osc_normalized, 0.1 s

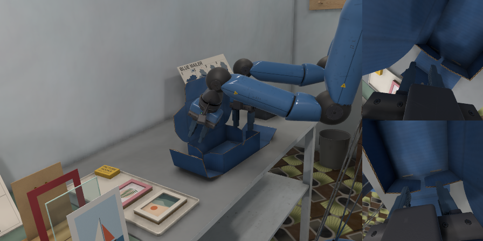R 476 67 82, 1 0 -100, 99 -14 1, 54. L 526 323 128, 45 -8 -89, -89 -15 -44, 29. Base. Camera -24 1159 535, 56 -76 -33, -82 -57 -8

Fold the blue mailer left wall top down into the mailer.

[0.000, 0.000, 0.000, 0.000, 0.000, 0.000, -0.17, -0.008, 0.052, 0.013, -0.109, 0.077, 0.167, 0.11, 0.000, 0.000, 0.000]
